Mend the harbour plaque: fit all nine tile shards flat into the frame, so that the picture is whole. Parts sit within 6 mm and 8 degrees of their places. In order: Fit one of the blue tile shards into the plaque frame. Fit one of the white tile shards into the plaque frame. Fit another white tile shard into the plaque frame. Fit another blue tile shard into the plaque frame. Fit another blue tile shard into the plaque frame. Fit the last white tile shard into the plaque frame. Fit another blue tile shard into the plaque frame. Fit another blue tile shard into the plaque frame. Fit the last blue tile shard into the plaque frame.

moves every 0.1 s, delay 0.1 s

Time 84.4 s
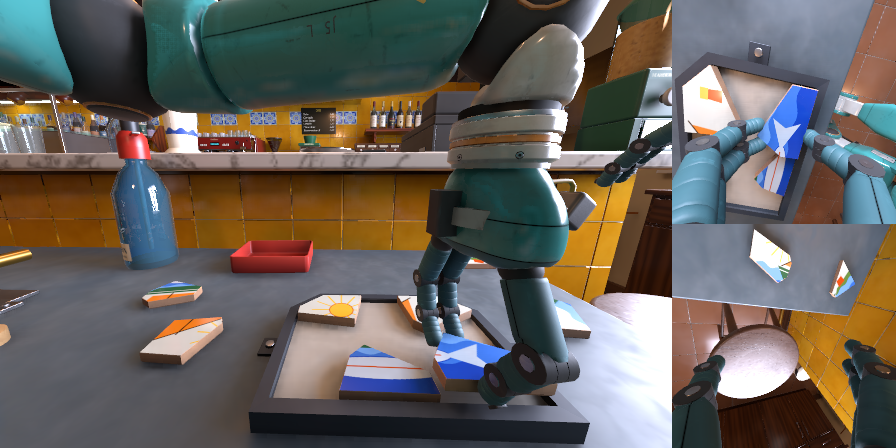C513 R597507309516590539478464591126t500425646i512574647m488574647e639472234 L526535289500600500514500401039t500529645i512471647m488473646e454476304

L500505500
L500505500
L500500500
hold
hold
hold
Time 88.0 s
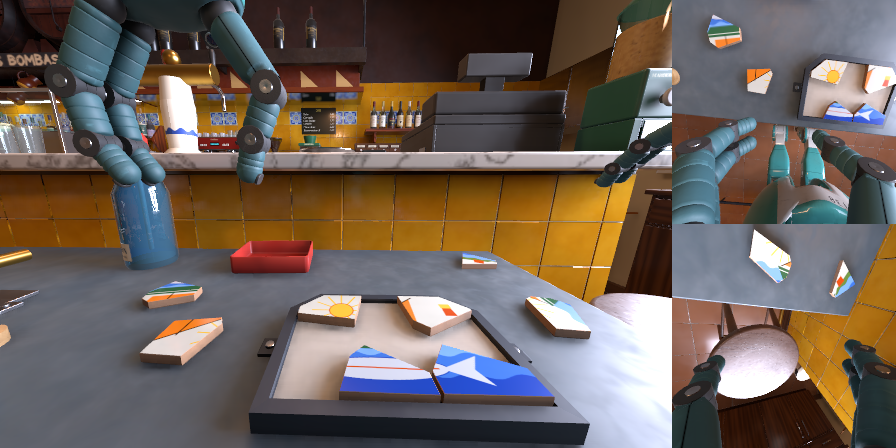C513 R597508309516590539478464591126t500425646i512574647m488574647e639472234 L471497292500600501599500510061t500540645i512462647m488462646e401454294

L444500502499467500500
L444500502500467500500
L443500503500467500500
L443499503500467500500
L443499502500468501500
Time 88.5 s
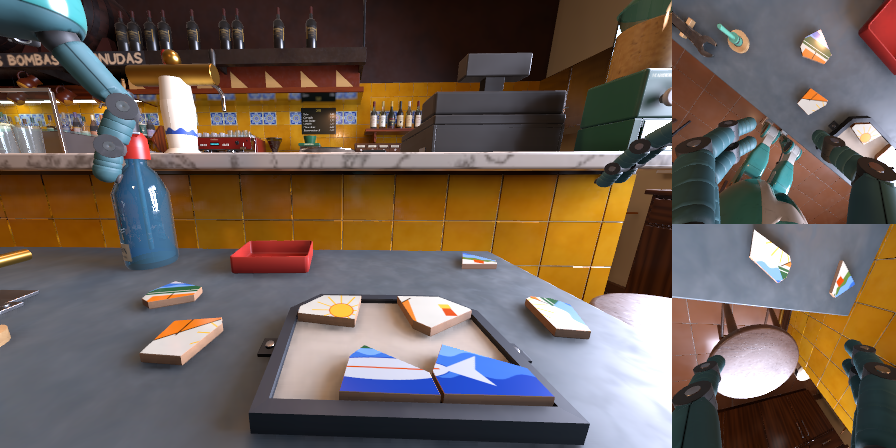C513 R597507309516590540478464591126t500425646i512574647m488574647e639472234 L441497293501600500575500566061t500540645i512462647m488462646e375452268

L443500502500468501500
L443500502501467500500
L443500501502467501500
L444500501504467502500
L445500501506468503500e500489457
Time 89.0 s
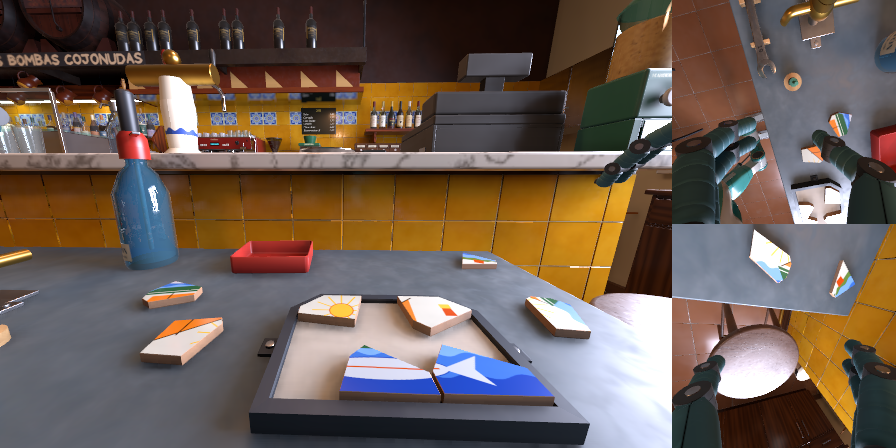C513 R597507309516590539478464591126t500425646i512574647m488574647e639472234 L410497294499600502523498597061t500540645i512462647m488462646e365445238

L445500501507468503500e502491462
L446500501508468503500e504492467
L445500501509468504500e505491472
L445500501508468503500e505493479
L445500502506468502500e504495486
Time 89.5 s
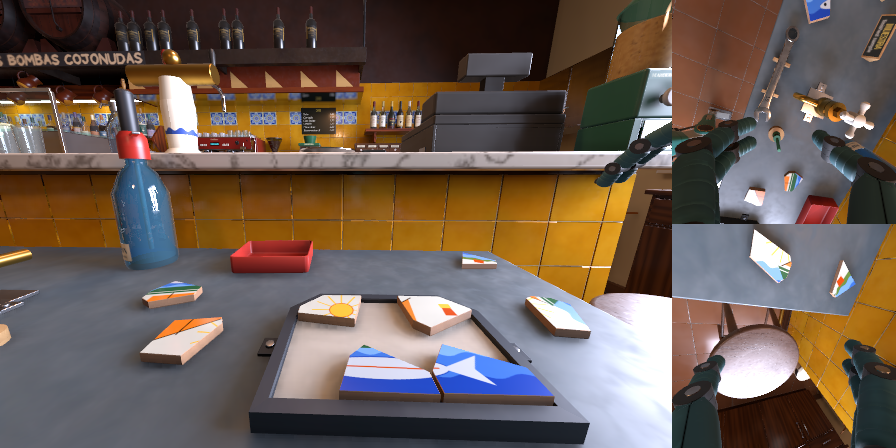C513 R597507309516590540478464591126t500425646i512574647m488574647e639472234 L380497296490599513464484592061t500540645i512462647m488462646e366440218

L444501502505468500500e503497494
L444500502505468499500e501498498
L445502502505468499500e499500503
L445507502505468498500
L447514502505468498500
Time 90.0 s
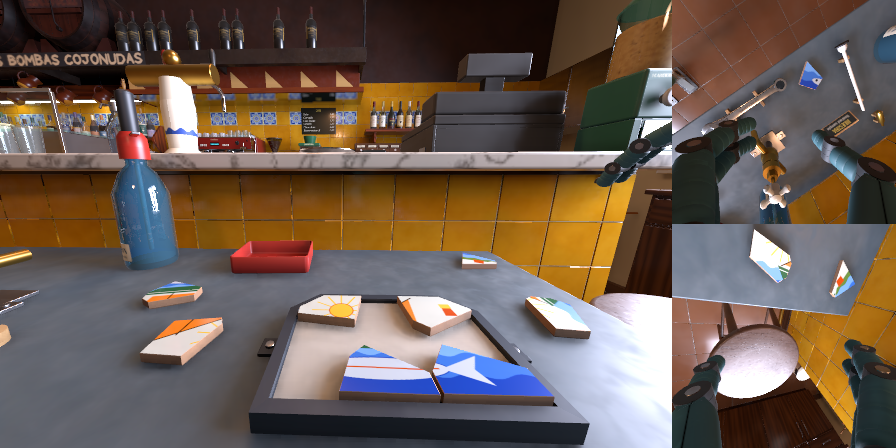C513 R597507309516590540478464591126t500425646i512574647m488574647e639471234 L350498297484598514418479553061t500540645i512462647m488462646e367438215

L450521501505468499500
L456531501506468498500
L463539501506468497500
L473545502503469495500
L482548501500470492500
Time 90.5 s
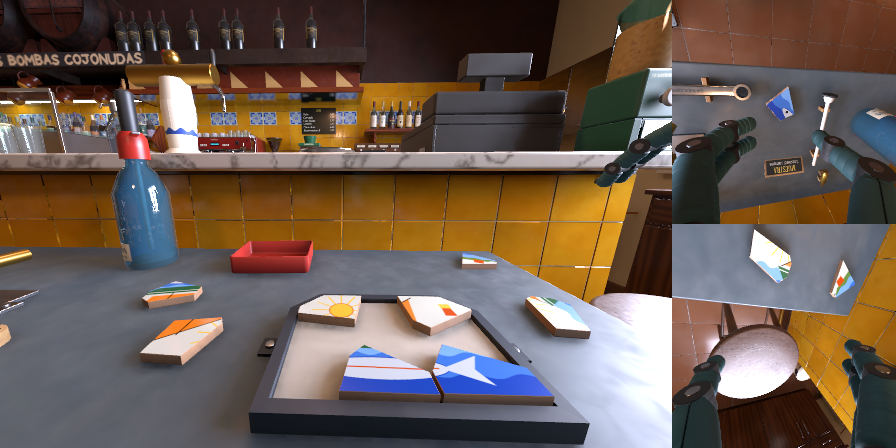C513 R597507309516590539478464591126t500425646i512574647m488574647e639472234 L326513298482598512402482495061t500540645i512462647m488462646e365441223

L489545501499473490500
L494538501498478490500
L498529501496483491500
L500522500495487492500
L500511501497493495500
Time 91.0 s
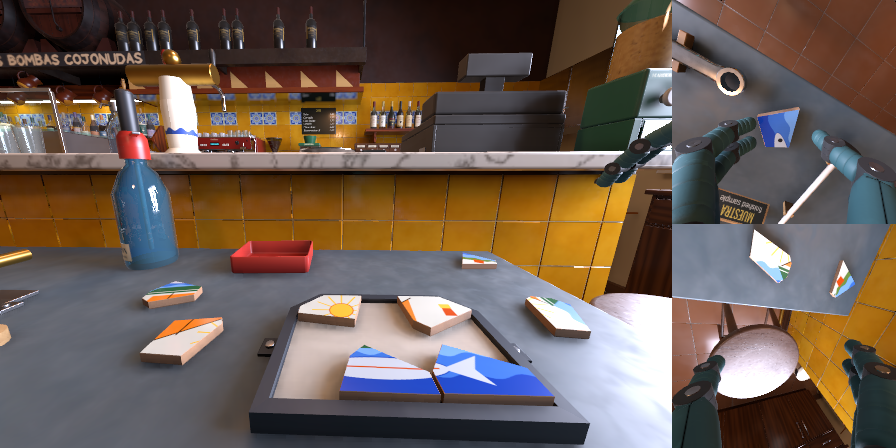C513 R597507309516590539478464591126t500425646i512574647m488574647e639472234 L322533299497600502411498455061t500540645i512462647m488462646e363451237

L500504500
hold
hold
hold
L500501502
L500502503
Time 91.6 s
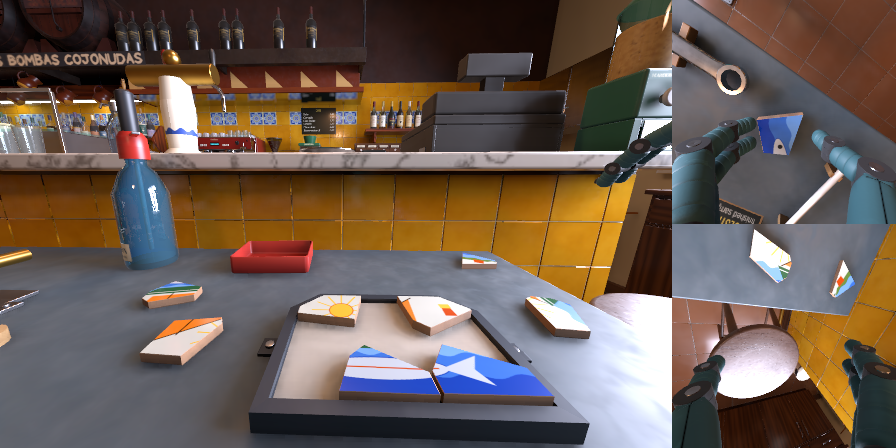C513 R597507309516590539478464591126t500425646i512574647m488574647e639471234 L322536299500600500413500451061t500540645i512462647m488462646e363454241

L501502504
L501502504
L500502505500499500500
L500502505
L501502504
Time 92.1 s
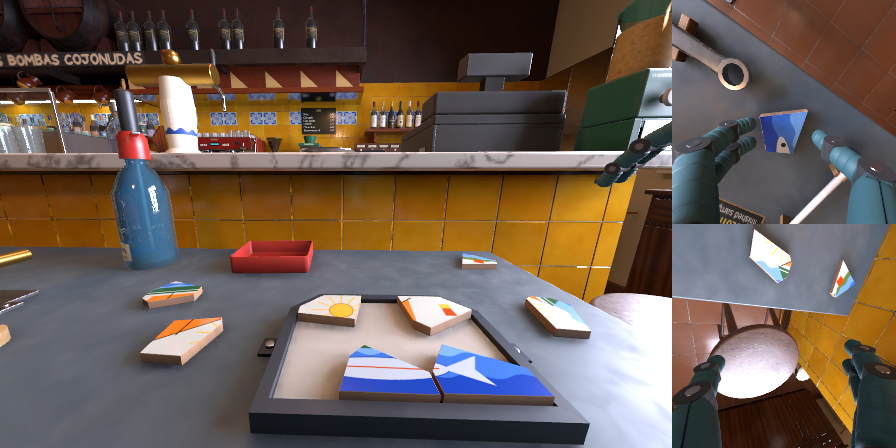C513 R597507309516590539478464591126t500425646i512574647m488574647e638471234 L322537301500600500413500451061t500540645i512462647m488462646e363455243

L501503504
L500504503
L500505501
L500506499
L500506499t500496500i500504499m500504500
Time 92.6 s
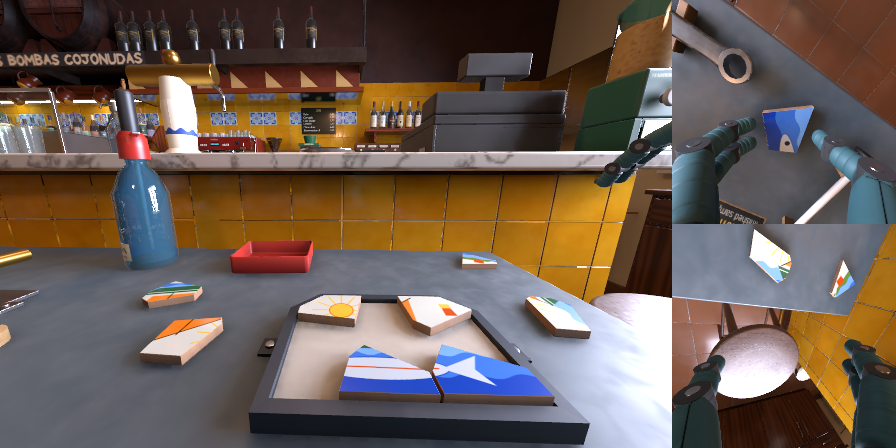C513 R597507309516590539478464591126t500425646i512574647m488574647e639471234 L322538302500600500413500451061t500540645i512462647m488462646e363456244

L500505500t500495500i500505499m500505500
L500505501t500495500i500505500
Lt500495500i500505500m500505500
Lt500495500i500505500m500505500
Lt500495500i500505500
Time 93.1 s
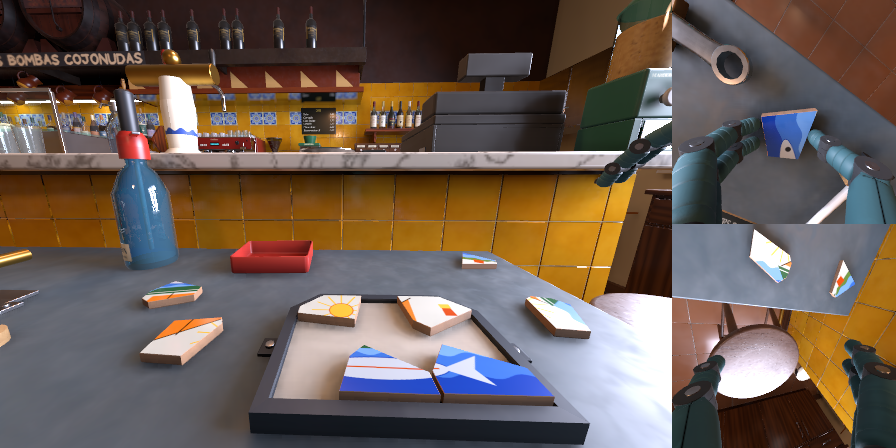C513 R597507309516590539478464591126t500425646i512574647m488574647e638471234 L322541302500600500413500451051t500535645i512467646m488466646e363457245

Lt500495500i500505500m500504500
Lt500501500i500499500m500504500
Lt500501500m500504500
Lm500504500
Lm500504500
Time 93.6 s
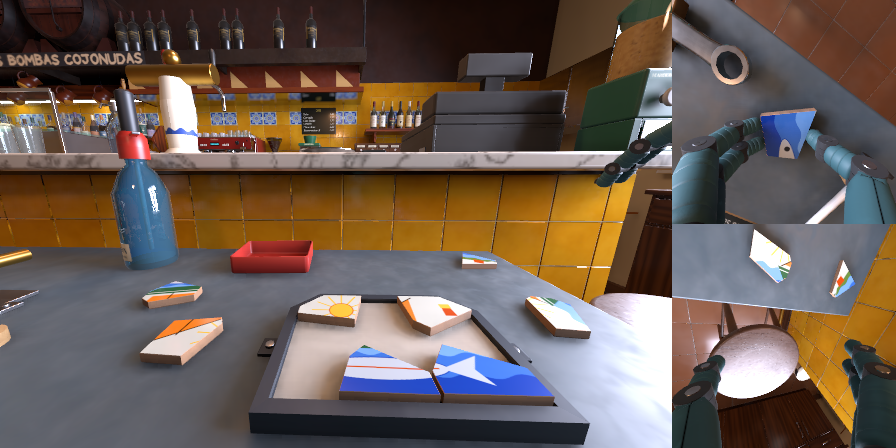C513 R597507309516590539478464591126t500425646i512574647m488574647e639471234 L322541302500600500413500451045t500533646i512468646m488472646e363457245

Lt500496499i500503500m500501500
Lt500492498i500506499m500503499
Lt500488498i500508499m500506499
Lt500490498
Lt500490498i500508498m500508498
hold
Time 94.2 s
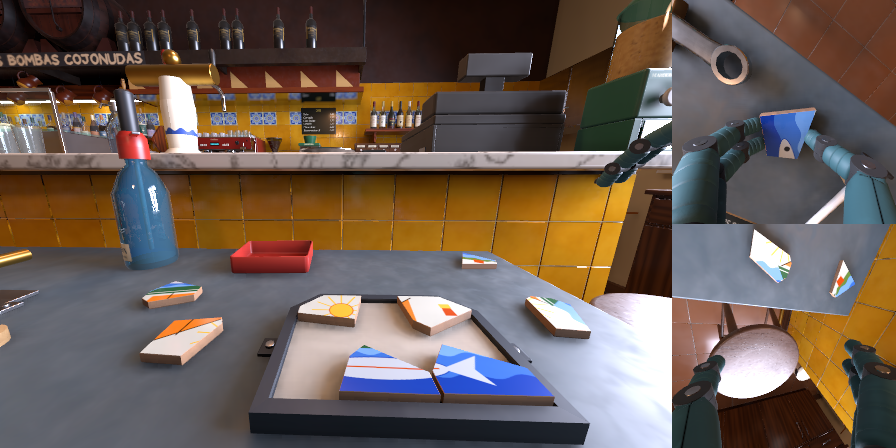C513 R597507309516590539478464591126t500425646i512574647m488574647e638471234 L322541302500600500413500451042t500530645i512469646m488473646e363457245

hold
L500489499i500508499
L500477499500501501500
L500467500503505506500
L502462500506509510500
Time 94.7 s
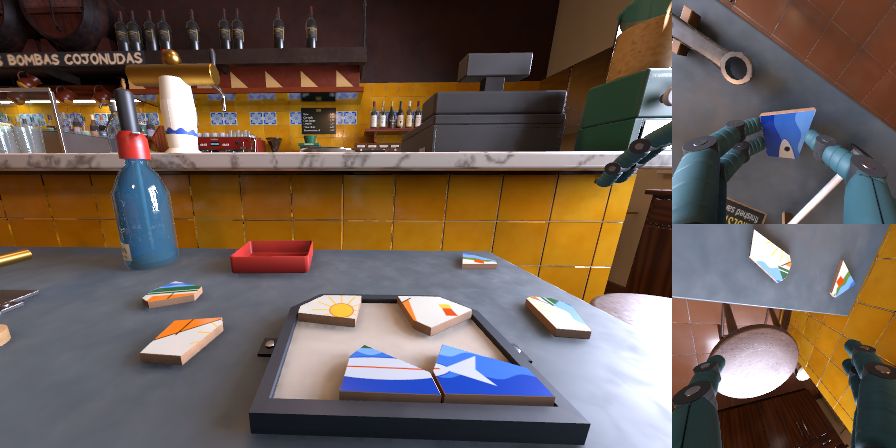C513 R597507309516590539478464591126t500425646i512574647m488574647e639471234 L322535302498600501412499452042t500531645i512470646m488473646e363455243

L505454498508512514500
L509450496509514516500
L516449494508516517500
L523452491506516517500
L532460487503515513500e514479459
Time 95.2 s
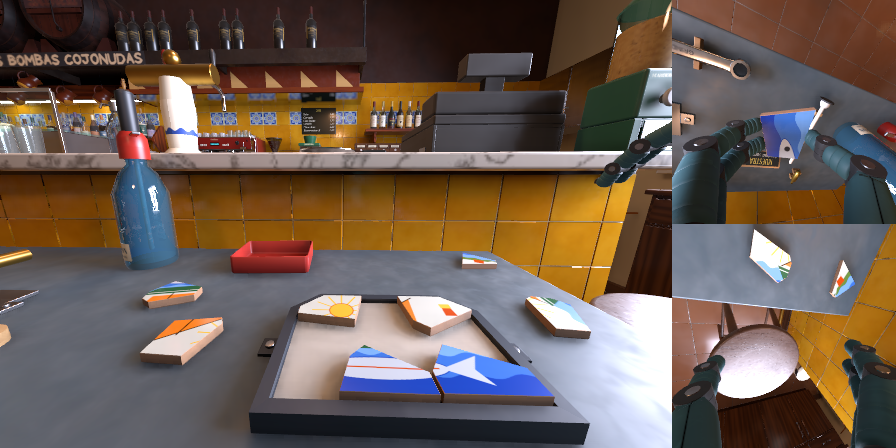C513 R597507309516590539478464591126t500425646i512574647m488574647e639471234 L327509300472594518406478473042t500531645i512470647m488473646e365440223

L539469484500515508500e513485464
L545480482497515504500e513488470
L549490481495515501500e512490475
L551497482494515500500e510494480
L552499484494515499500e508496484
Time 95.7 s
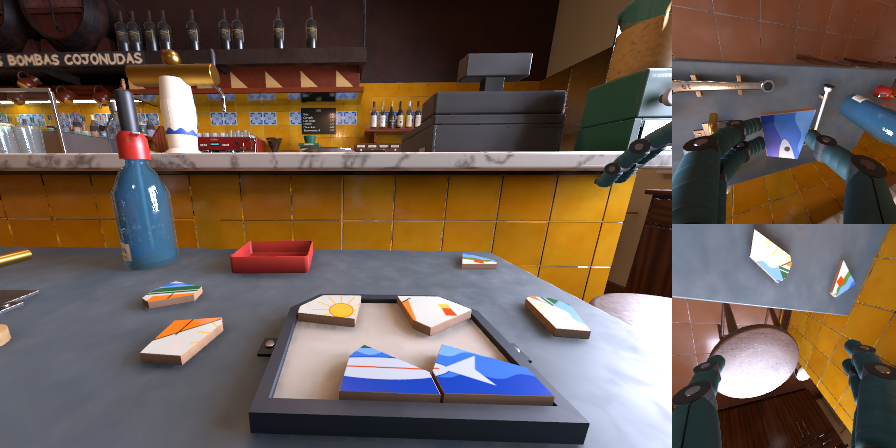C513 R597507309516590539478464591126t500425646i512574647m488574647e638471234 L350497291467591525406466501042t500531645i512470647m488473646e373431204

L554500487493516497500e505498490
L554500490492516495500e500501498
L553500494489516491500e494504509
L553500497485516486500e488508522
L554500500484516485500e484511532
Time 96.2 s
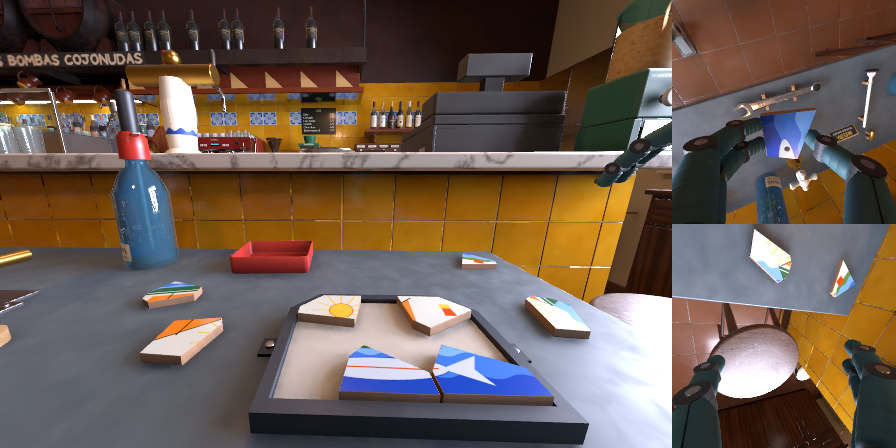C513 R597507309516590539478464591126t500425646i512574647m488574647e638471234 L378497284482597518409476533042t500531645i512470647m488473646e374430201

L554500502485516487500e483513539
L555500503489516491500e485514542
L556500504493516495500e487517544
L556500505497516498500
L556500505499516499500
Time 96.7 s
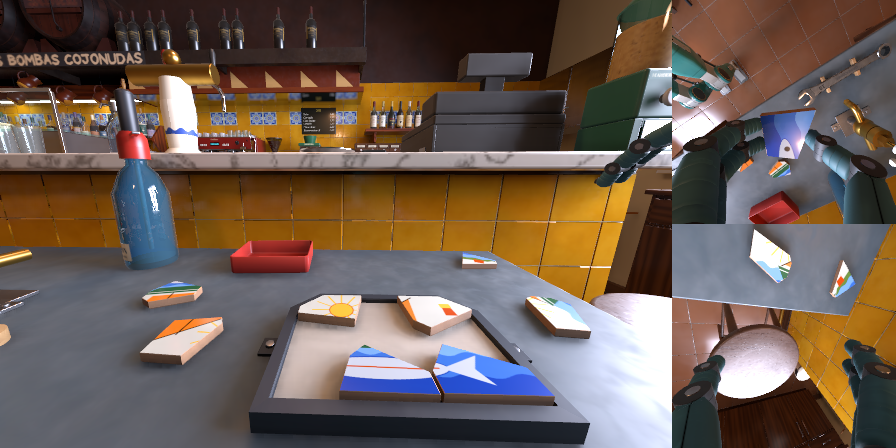C513 R597507309516590539478464591126t500425646i512574647m488574647e638471234 L408497285499600500421500561042t500531645i512470647m488473646e367437221

L556499505500516499500
L556500505500515499500
L556500505500515499500e517528575
L556500505500516499500
L556500504500517500500
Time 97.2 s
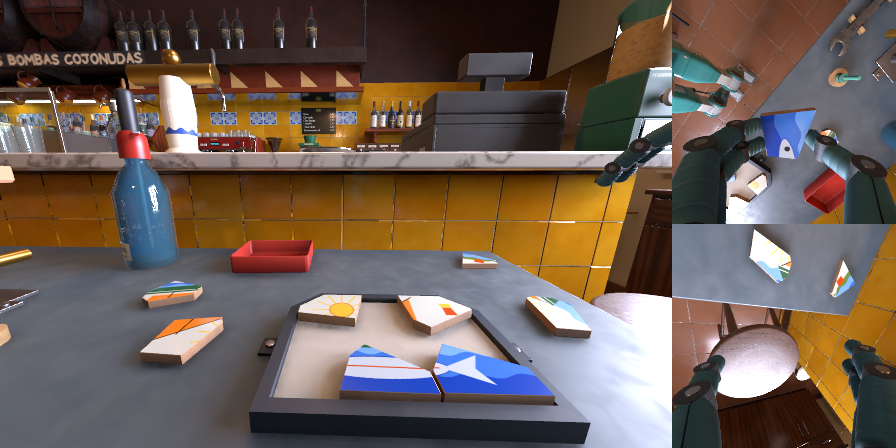C513 R597507309516590539478464591126t500425646i512574647m488574647e639471234 L438497287500600500442500582042t500531645i512470647m488473646e368452257

L557500503500516500500
L557501504500516499500e551509556
L555503504500516499500e550497543
L554507503502516499500e547496535
L552513503504516498500e548504530
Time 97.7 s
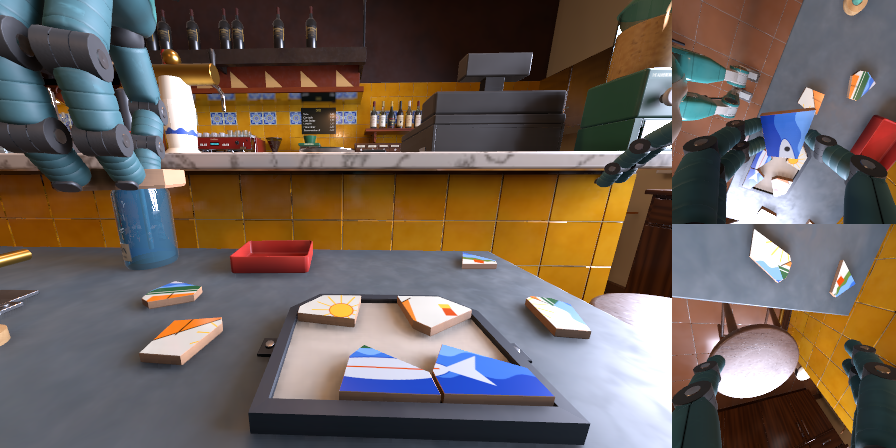C513 R597507309516590539478464591126t500425646i512574647m488574647e638471234 L468498289500600500469500595042t500531645i512470647m488473646e393458289

L548523503505517497500e542514524
L543531503505517496500
L535540502504516497500
L525546501502516499500
L516546500499515501500
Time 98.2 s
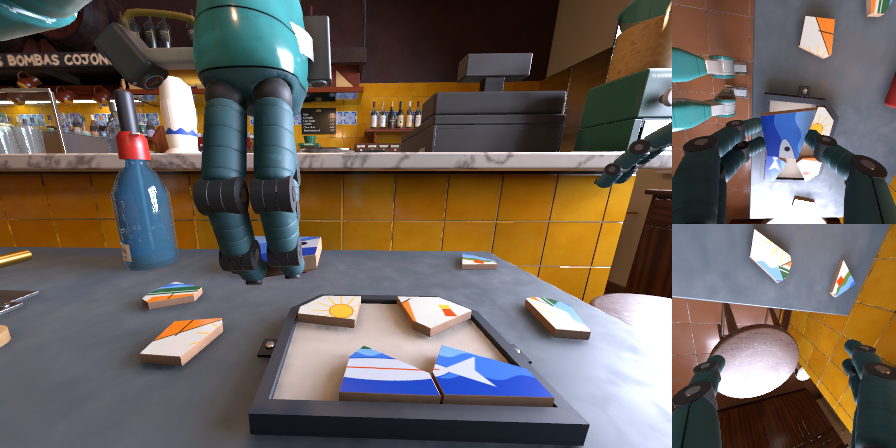C513 R597508309516590539478464591126t500425646i512574647m488574647e638471234 L489511290505600506496494600042t500531645i512470647m488474646e415466301

L509542500497513502500
L504533501496510503500
L501524501496507504500
L500512500
hold
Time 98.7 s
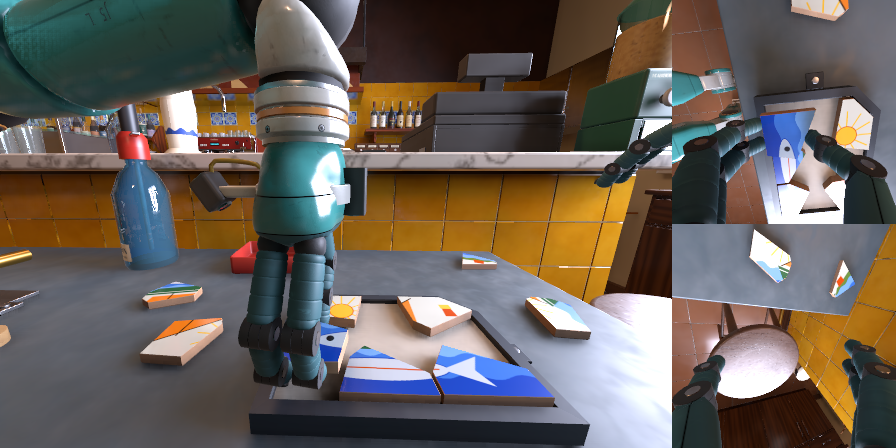C513 R597508309516590539478464591126t500425646i512574647m488574647e639471234 L494531290501600500518500598042t500531645i512470647m488473646e421479303

hold
L500500500
L499502500
L499503501
L499504501
L499504501500500501500
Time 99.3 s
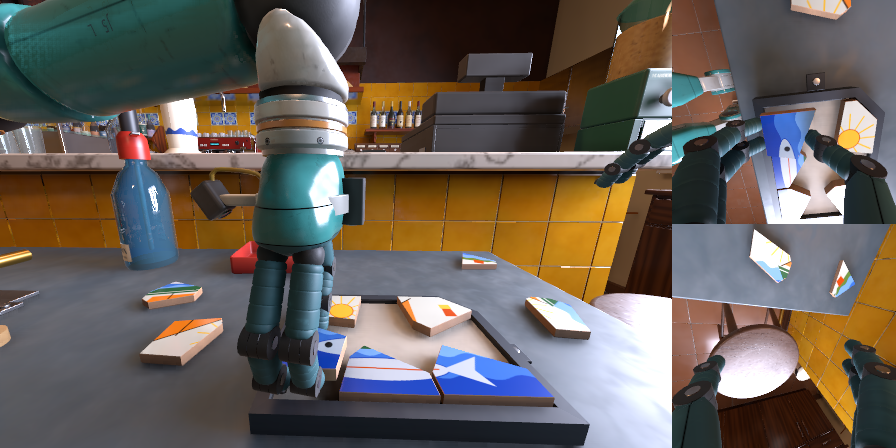C513 R597508309516590539478464591126t500425646i512574647m488574647e639471234 L494533291500600500518500598042t500531645i512470647m488473646e421479302

L499505500
L500505500
L500505500
L500505500
L500505500
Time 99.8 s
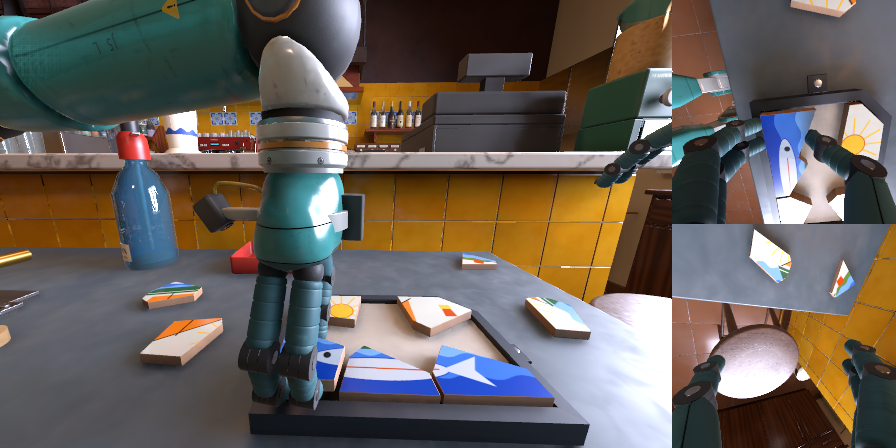C513 R597508309516590539478464591126t500425646i512574647m488574647e639471234 L494536291500600500518500598042t500531645i512470647m488473646e421481302

L500505500
L500500500
hold
hold
hold
hold
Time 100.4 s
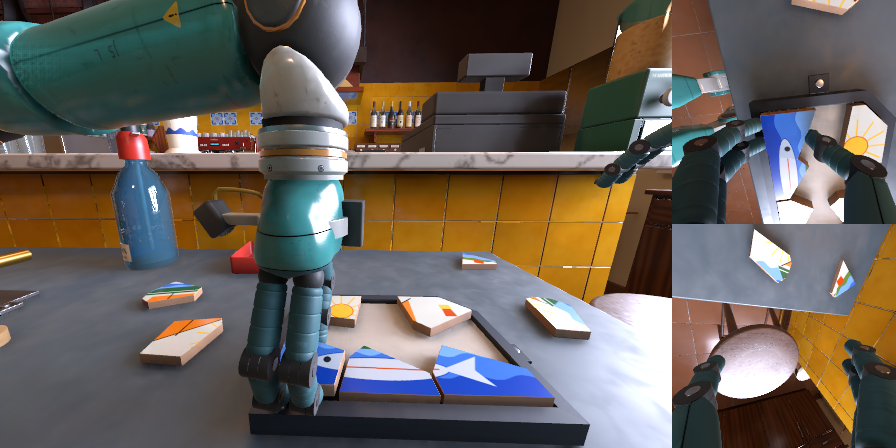C513 R597508309516590539478464591126t500425646i512574647m488574647e639471234 L494537291499600500518500598042t500531645i512470646m488474646e421482302

hold
Lt500492498m500507498
Lt500496499i500503499m500503499
Lt500501500i500499500m500499500
Lt500502500i500498500m500498500
Lt500503500i500497500m500497500
Li500496500m500497500
Lt500502500i500497500
Lt500501500
hold
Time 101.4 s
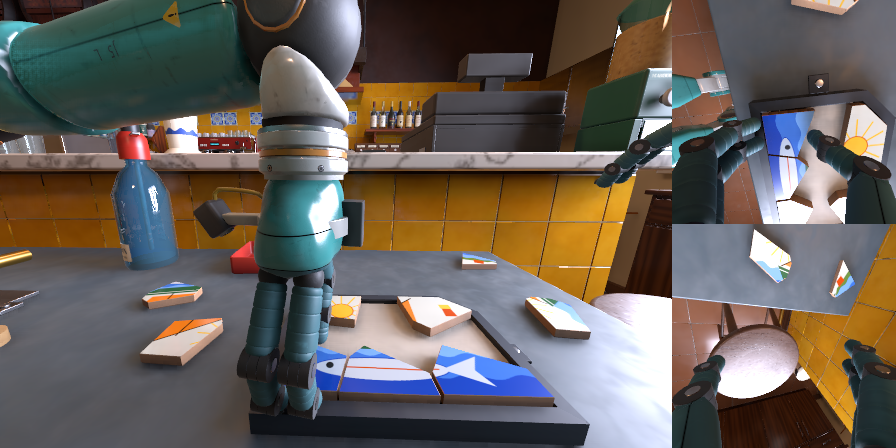C513 R597508309516590539478464591126t500425646i512574647m488574647e639471234 L494537291500600500518500598049t500534645i512466646m488470646e421482302

hold
L500488500
L497477501t500504500i500496500m500494500
L483475506501498499500t500510500i500491500m500487500
L467481511501495499500
L457489515501493499500
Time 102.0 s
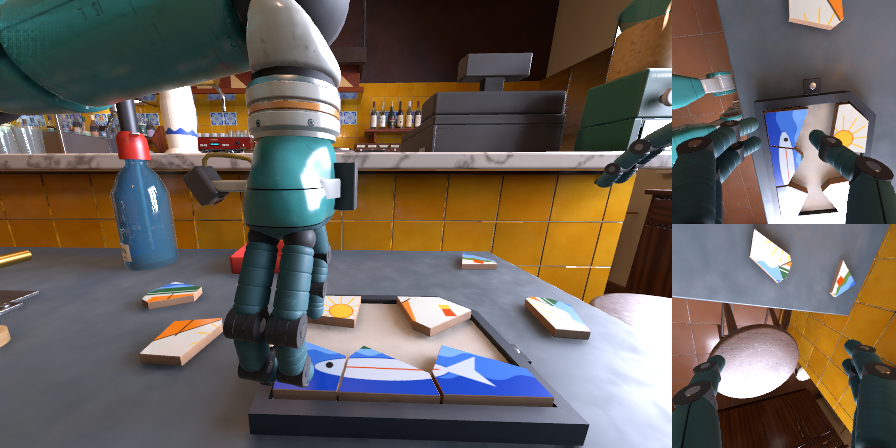C513 R597508309516590539478464591126t500425646i512574647m488574647e638471234 L491529292500600501517499599057t500538645i512463646m488465646e417477302

L453496516501493499500
L453501516500494500500
L454505516500494501500
L459511514499494501500
L466518512499494500500
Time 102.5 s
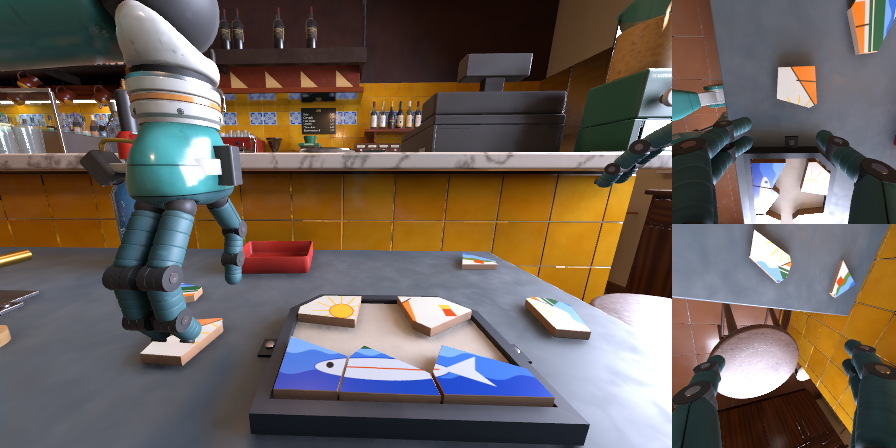C513 R597508309516590540478464591126t500425646i512574647m488574647e639472234 L467527300501600502505498600070t500544645i512457646m488457646e393474290

L479521508499495500500
L491519503499497501500
L498512501
hold
hold
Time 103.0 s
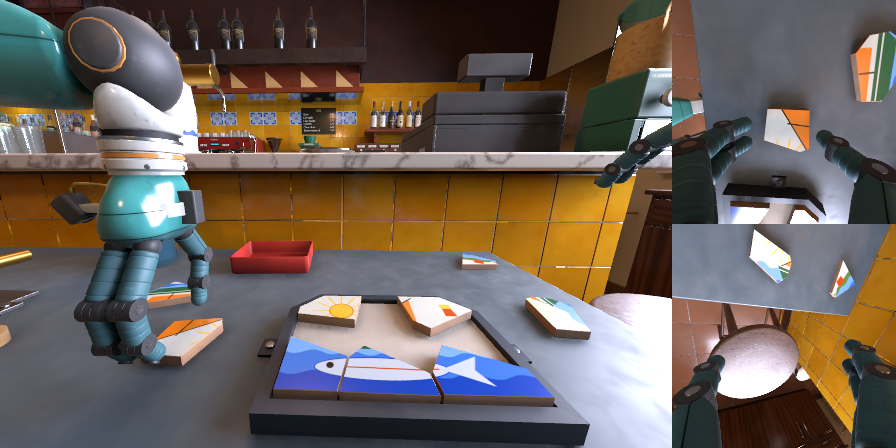C513 R597508309516590539478464591126t500425646i512574647m488574647e638471234 L457536304500600500498500600070t500544645i512457646m488457646e385476284

hold
L501501500
L501502500
L501503500
L501504500500499500500
L501505500
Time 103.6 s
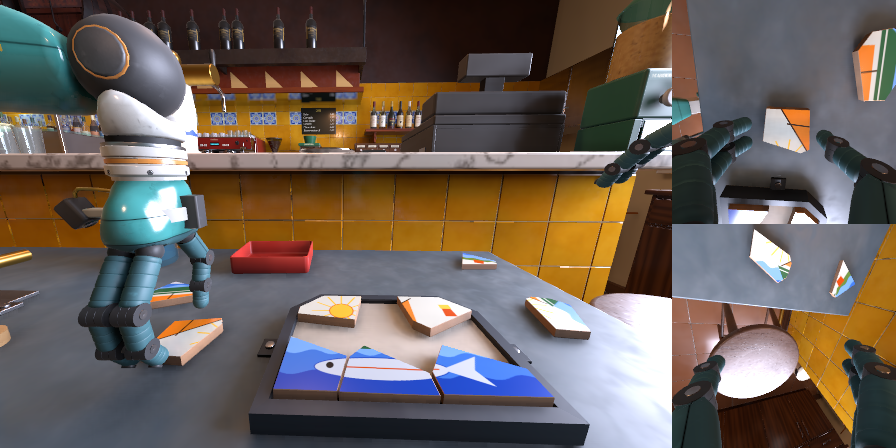C513 R597508309516590539478464591126t500425646i512574647m488574647e639471234 L457537304500600500498500600070t500544645i512457646m488457646e385477284

L500505500e501499501
L500506500
L500506500
L500505500t500495500i500505500m500505500
L500505500
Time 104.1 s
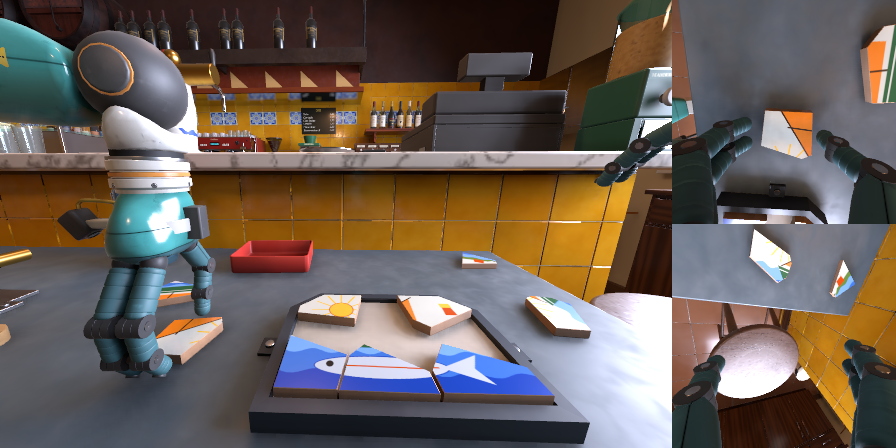C513 R597507309516590539478464591126t500425646i512574647m488574647e639471234 L457540304500600500497500600070t500544645i512457646m488457646e386477284

L500504500t500495500i500505500m500505500
Lt500495500i500505500m500505500
Lt500495500i500505500m500505500
Lt500495500i500505500m500505500
Lt500499500i500505500m500505500
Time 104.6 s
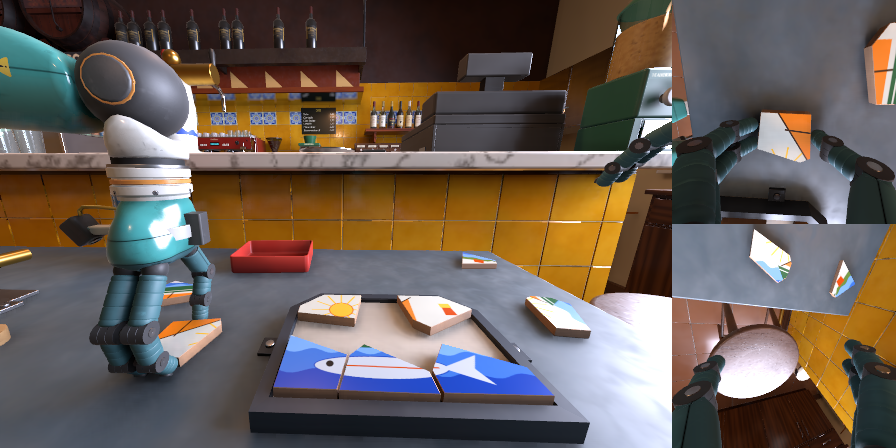C513 R597507309516590539478464591126t500425646i512574647m488574647e639471234 L457541304500600500497500600056t500537645i512464646m488464646e386478284

Lt500501500i500505500m500499500
Li500505500m500499500
Lt500495500i500501500m500502500
Lt500490499i500503500m500506500
Lt500487498i500505499m500508499
Lt500489498i500507499
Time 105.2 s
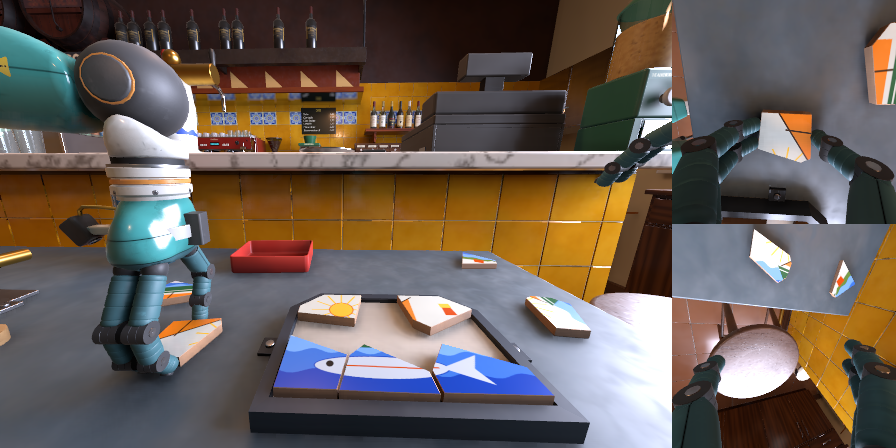C513 R597507309516590539478464591126t500425646i512574647m488574647e639471234 L457541304500600500497500600054t500537646i512467647m488465646e386478284

L500495500t500489498i500508498m500509499
L500486500
L501481500501504500500
L502481500501510500500
L505484501502516500500
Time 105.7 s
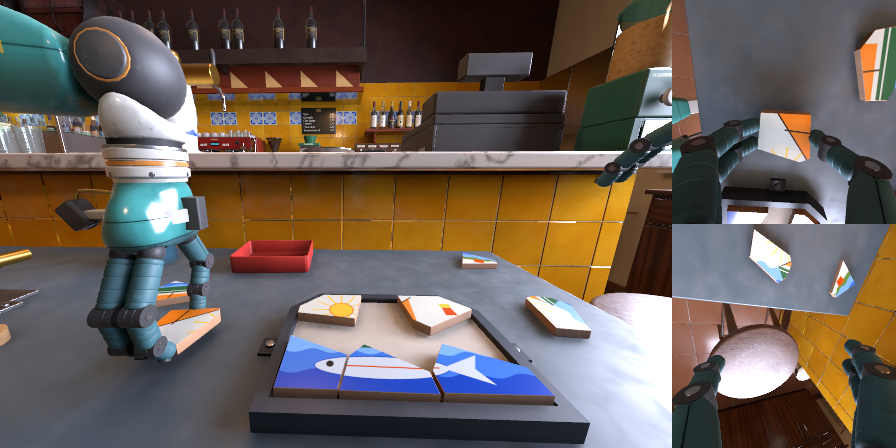C513 R597507309516590539478464591126t500425646i512574647m488574647e639471234 L457537304500600500497500600052t500536645i512467646m488465647e386476284

L509486501503521500500
L513488501505526500500
L517490502507529500500
L520491502508530500500
L521493502507531501500
